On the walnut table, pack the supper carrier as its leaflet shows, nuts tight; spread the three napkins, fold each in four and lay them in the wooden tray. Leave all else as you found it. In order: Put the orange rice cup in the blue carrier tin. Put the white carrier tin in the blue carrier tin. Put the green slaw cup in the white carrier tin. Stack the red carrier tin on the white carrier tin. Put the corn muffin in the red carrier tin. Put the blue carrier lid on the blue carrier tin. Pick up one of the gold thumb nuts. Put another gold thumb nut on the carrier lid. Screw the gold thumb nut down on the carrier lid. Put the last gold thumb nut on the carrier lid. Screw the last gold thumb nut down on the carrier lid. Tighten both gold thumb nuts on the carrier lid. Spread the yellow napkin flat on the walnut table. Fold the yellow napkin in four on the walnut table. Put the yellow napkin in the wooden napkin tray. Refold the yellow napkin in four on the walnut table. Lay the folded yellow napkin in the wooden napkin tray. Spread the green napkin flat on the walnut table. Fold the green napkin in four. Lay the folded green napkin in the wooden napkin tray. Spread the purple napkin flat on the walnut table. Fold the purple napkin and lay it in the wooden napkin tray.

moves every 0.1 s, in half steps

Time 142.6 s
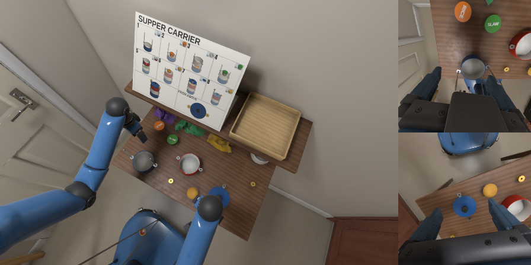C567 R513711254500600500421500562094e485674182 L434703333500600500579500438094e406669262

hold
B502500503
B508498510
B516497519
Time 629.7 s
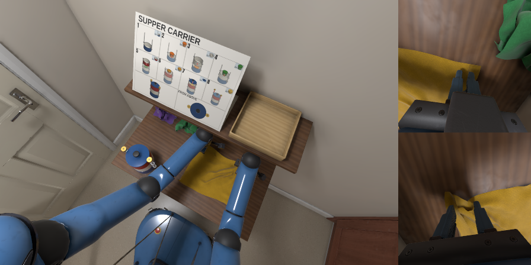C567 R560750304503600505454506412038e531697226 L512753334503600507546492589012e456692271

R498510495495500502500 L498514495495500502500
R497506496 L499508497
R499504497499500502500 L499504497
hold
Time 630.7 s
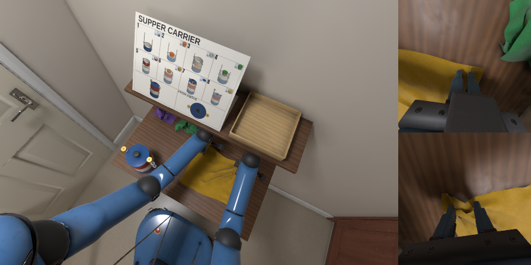C567 R559752303501600503454504411038e531697226 L512755333503600505546494589012e456692271

R500512500 L502506501
R498514499 L501508503
R500514500 L499508502
R500514500 L500508500
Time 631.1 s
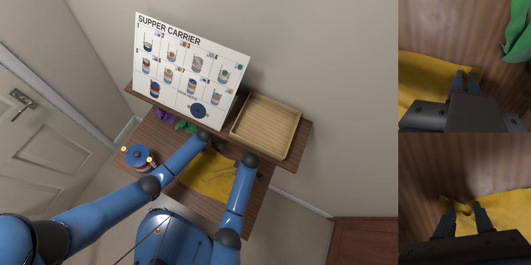C567 R559755303501600503454504411038e531697226 L512756333503600505546494589012e456691272

R500512500 L500506500
R498510499 L500504500
R500504500 L500502500
hold
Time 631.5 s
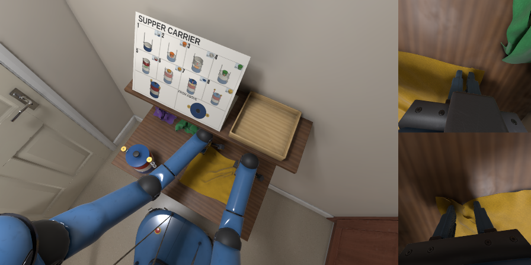C567 R559757303501600503454504411038e531697226 L512758333503600505546494589012e457691272

hold
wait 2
L500502500
R500502500 L500504500
L500506500
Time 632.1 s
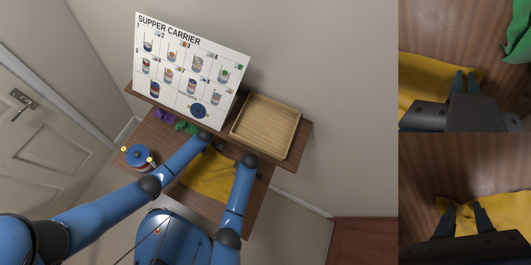C567 R559757303502600503454504411038e531697226 L513758333503600505546494589012e457691272

hold
R500500500
R502502501498500499506 L499504502500500500506
R503502504 L500504504
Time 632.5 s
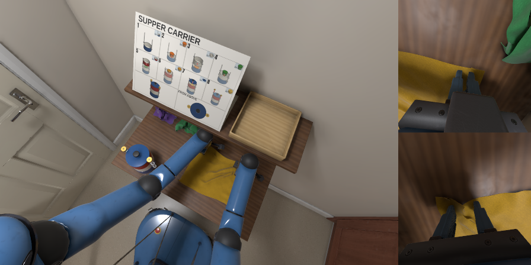C567 R559757303502600503454503411038e531697227 L512758334503600505546494589012e457690272

R504502506499498502511 L501504507497500501512
R505502504 L501504507
R505502504500500500506 L501504507497500501516
R505502504 L501504507
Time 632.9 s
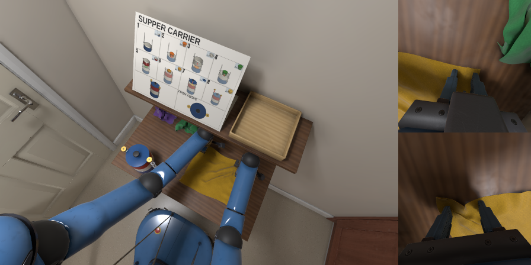C567 R560757304501600503454503411054e532696228 L513758335502600504546495589030e458688275

R505502504500500500506 L501504507499500502506
R506502505 L501504507
R506502505500500500505 L501504507500500500506
R506502505 L500504509
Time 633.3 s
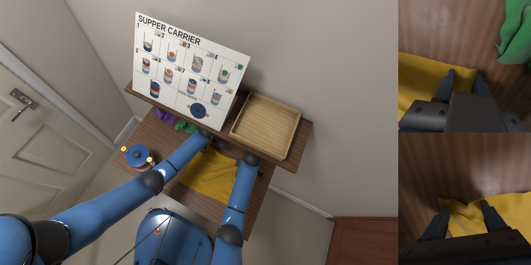C567 R561757305501600502454502411066e533694229 L513758336501600503546497589043e460686276

R506502505500500500506 L500504509500500500506
R506502507 L502504510
R506504507500500500505 L501504507500500500506
R506504507 L501504507
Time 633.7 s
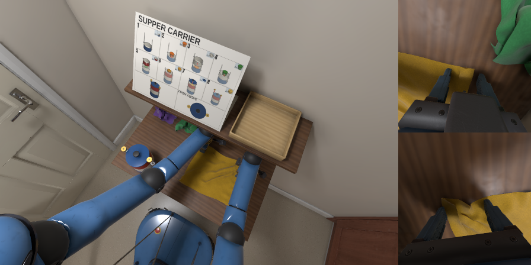C567 R562758306501600501454502411077e533693231 L514758338501600502546498589055e461684278

R505502504500500500506 L500504509500500500507
R506502505 L502504510
R506502505500500500505 L502504510500500500506
R506502505 L500504509
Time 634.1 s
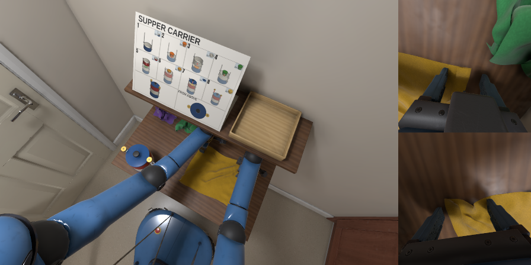C567 R563758307500600501454501411088e534692233 L514758340501600502546498589068e462682280

R505502504501500498506 L501504507500500500506
R506502507 L503504508
hold
R503502504502500501500
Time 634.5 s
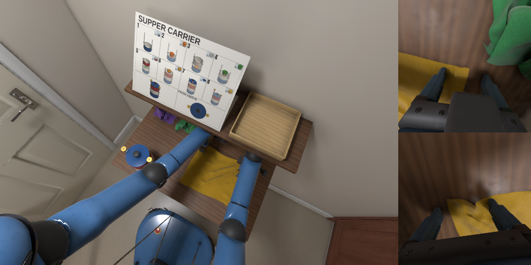C567 R564758308501600501454501411094e535691234 L514758341500600501546499589074e463680282

hold
hold
hold
R500500500 L501500503
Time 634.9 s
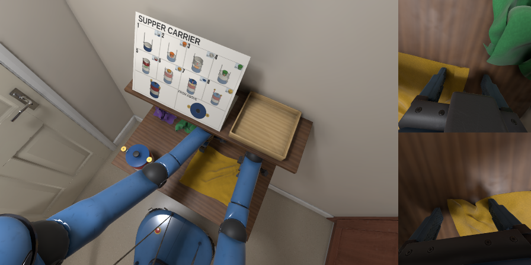C567 R564758308500600501454501411094e535691234 L514758341500600501546499589074e463680282

R500498500 L499498502
R500492500503500499500 L498494499504502497500
R499486497504500497500 L497488496
R497480492504500497500 L495482491504500497500
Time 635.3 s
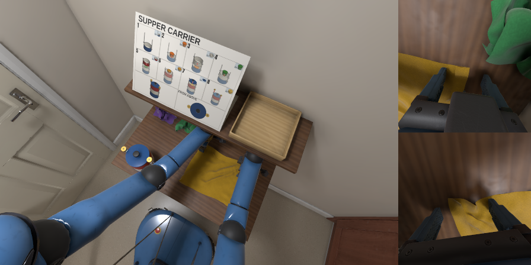C567 R564756308502600503454503411094e534692232 L514756341502600503546497589074e461683280

R493478488504500497497 L493480486504500497496
R489480477504500497500 L487484476504500497500
R483482466505500498500 L482484467504500497495
R478486452505500498500 L473488454503500499495
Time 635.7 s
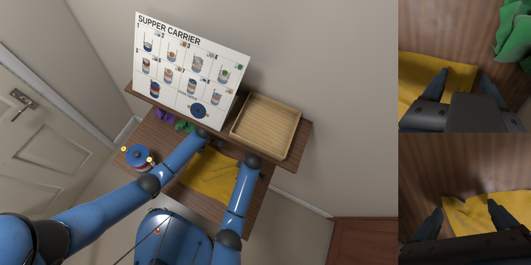C567 R561751302503600507454507411091e531697225 L511752335504600506546493588066e456691273

R473488443504500497497 L467490447504500500500
R470490437503500499500 L462492440504500500495
R469492435503500499497 L460492435503500499500
R467494434500500500500 L462494436501500498495
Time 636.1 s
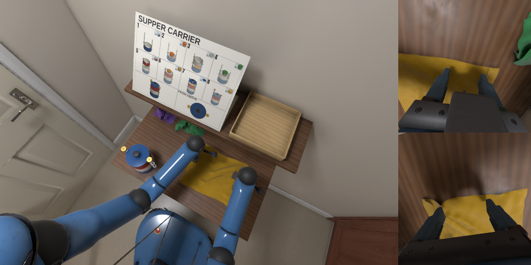C567 R555749288505599509454510412085e525705211 L503750321505599509546490588056e446701260

R468494432497500501497 L463494438
R468494432 L462494436499500502495
R469496435495500502497 L460496435496500503500
R472500441 L460496435495500502495
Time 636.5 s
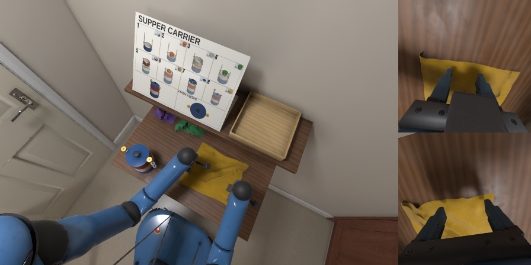C567 R548748273504600507454508411079e520709198 L494749307504600508546491588046e437707249

R475504451496500503497 L463496438
R480508462496500503500 L468498445496500503500
R487510472497500501497 L473502454
R492510483497500501500 L480508467497500501500
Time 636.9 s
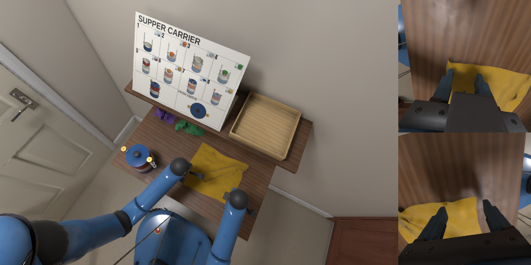C567 R544750266503600505454506411073e517710190 L487749296503600506546493588046e429709240

R496510489497500501497 L484512473497500501500
R496508494 L491510482497500501500
R497504496500500500497 L493508490
L496506494
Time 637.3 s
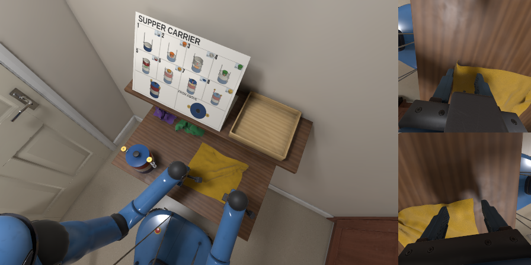C567 R544751264502600504454505411067e517710188 L485751292503600505546495589046e426710237

R500500500500500500497 L499504497
L501502498
R500500500500500500497
hold
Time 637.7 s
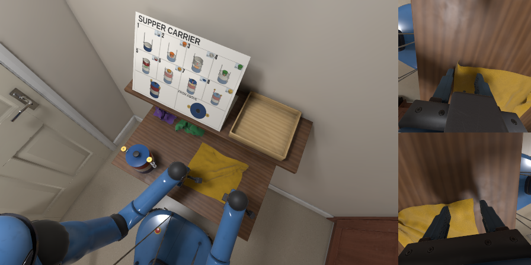C567 R544751264502600504454505411061e517710188 L485751292503600505546495589046e426710237

R500500500500500500497
hold
R500498500500500500497
hold
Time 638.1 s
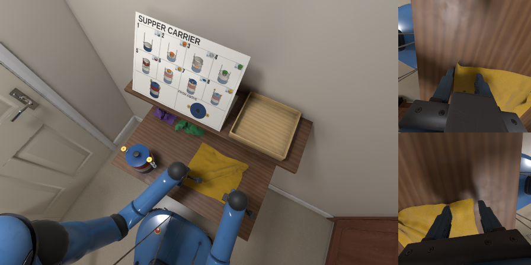C567 R544751264502600504454505411055e517710188 L485751292503600505546495589046e426710237

R500500500500500500497
hold
R500500500500500500497
hold
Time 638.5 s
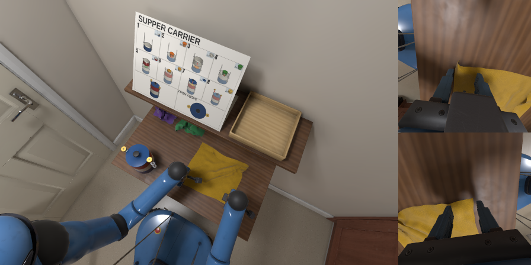C567 R544751264502600504454505411049e517710188 L485751292503600505546495589046e426710237

R500498500500500500497
R500500500 L498502499
R500504500500500500497 L498504499500500500497
R498508499 L500508500
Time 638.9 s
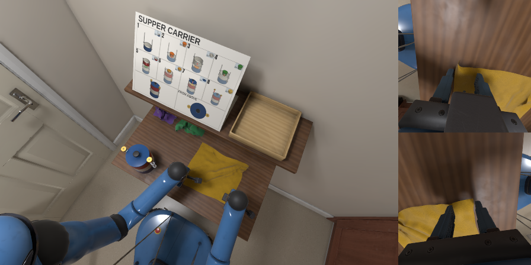C567 R544752265502600504454505411043e517710188 L485752292503600505546495589046e425710237

R498512499 L500512500
R497516501 L498516499
R497518501 L499518497
R498516499 L501516498
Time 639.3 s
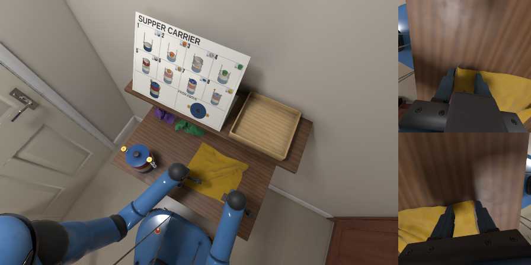C567 R543755265502600504454505411043e517710188 L485756291503600504546495589043e425710236

R498516499500500500497 L500514500
R499514502500500500497 L500512500
R499508502 L498510499
R500504500500500500497 L498506499500500500497
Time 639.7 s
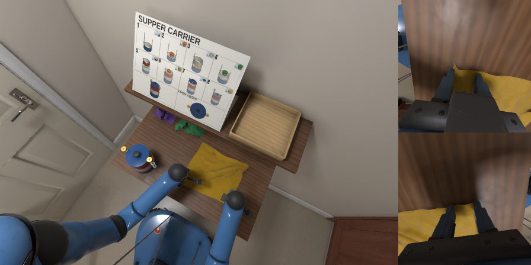C567 R543758265502600504454505411040e516710187 L485758292503600505546495589043e424710236

hold
hold
hold
hold
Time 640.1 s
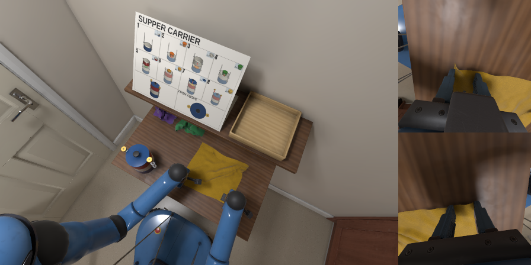C567 R543758265502600504454505411040e516710188 L485758291503600504546495589040e425710236

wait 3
L500506500
hold
L500506500500500500500
R500502500500500500495 L500506500500500500495
R501504503 L501506503
R502504505 L502506505
R504502506 L504506506500500500495
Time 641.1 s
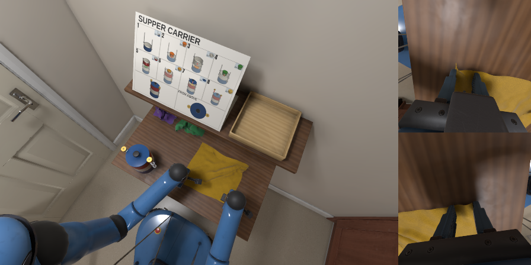C567 R543758265502600503454504411035e517710188 L485758292502600504546495589035e425710237

R505502509503500499495 L505506509
R505502509 L505506509500500500495
R505504509501500498495 L503506508
R505504509 L504506506501500498495
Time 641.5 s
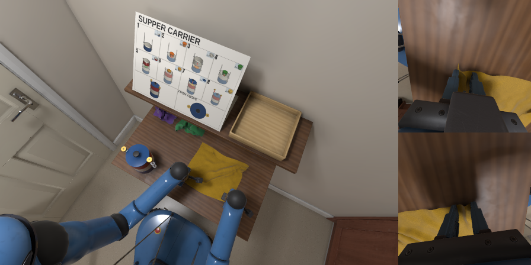C567 R543758266502600504454504411027e517710189 L486758293502600504546496589025e426710238

R506502511502500501495 L503506508
R506502511 L503506508500500500495
R505502509501500498495 L505508509
R505504509 L503506508500500500495
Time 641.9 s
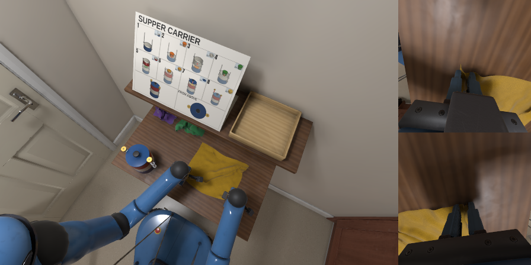C567 R544758267502600504454504411017e517710190 L486758294502600504546495589016e427710239

R504504506500500500495 L501506507
L502506505500500500497
R501502503500500500496
L500506500500500500497
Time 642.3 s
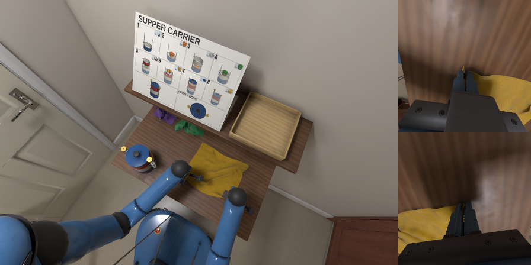C567 R545758268502600504455505411007e518710191 L487758295502600504546495588007e428709239

R500504500500500500497
hold
hold
L498506499500500500497
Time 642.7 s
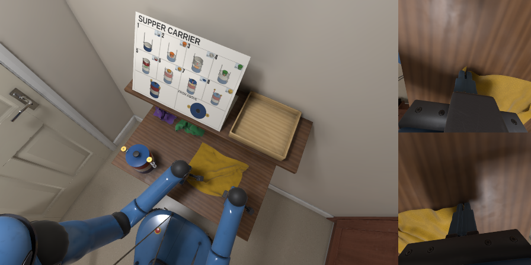C567 R545758268502600505455505411002e518710191 L487758295503600504546495588002e427709239

R500504500500500500497
hold
L498506499499500502504
R500502500500500500504
R500500500 L498504499
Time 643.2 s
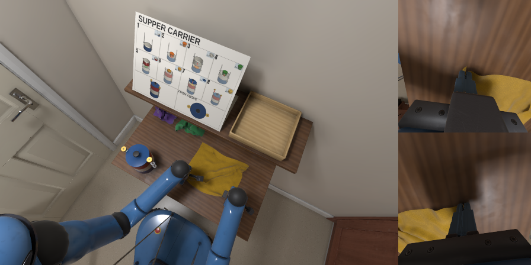C567 R545758268503600505455506411002e518710191 L487758295503600505547495588002e427709239

R500498500 L498500499
R500490500 L498494499
R500482500 L498486499
R500476500 L500476500501498498500
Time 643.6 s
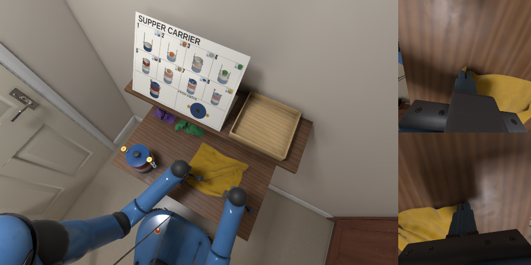C567 R545756269503600505455505411002e518710191 L487756295502600504547495588002e427710239

R502470501503500499500 L501470503504500497500
R502466501506500496500 L503466504508500497500
R503462504510500493500 L504462506511500494500
R504458506514500493500 L505456509512500493500
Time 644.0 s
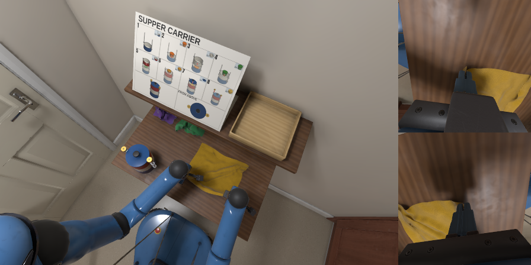C567 R545750269505600508455509411002e517710190 L487750296505600509546490588002e427710238

R504454506517500492500 L505454509515500492500
R504454506518500491500 L505454509518500491500
R504454506518500491500 L507452510518500491500
R504452506518500491500 L507452510519500491500
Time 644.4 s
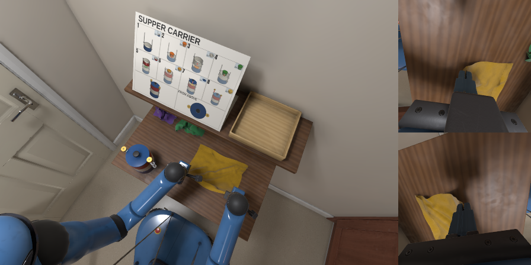C567 R546739270511597521456523413002e516710186 L488740298511597520545477586002e425710236

R505452509518500491500 L506452511519500491500
R507454510518500491500 L507452514518500491500
R507454512518500491500 L508454515518500489500
R510454516519500491500 L511454518518500489500
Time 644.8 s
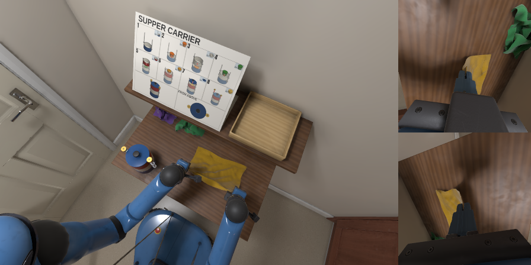C567 R547728273518592535458540418002e515710184 L490728301519592536542460581002e424710235

R512454521520500490500 L512454521518500491500
R513454524518500489500 L512454526518498491500
R514454526518500491500 L515456529518500491500
R515456529518500491500 L516454532519500491500
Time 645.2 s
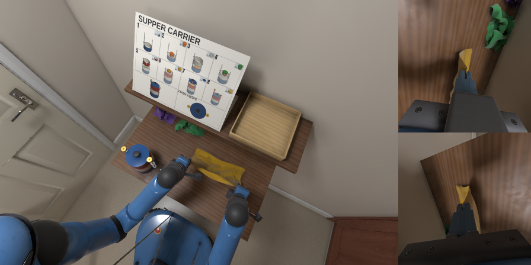C567 R550717278525584548462554425002e516710185 L493718306525584547539446575002e425710236

R517456530518500491500 L516454532520500490500
R517454530520500490500 L517456530520500490500
R515454529520500490500 L515454529518500491500
R515454529518500491500 L515454529518500491500
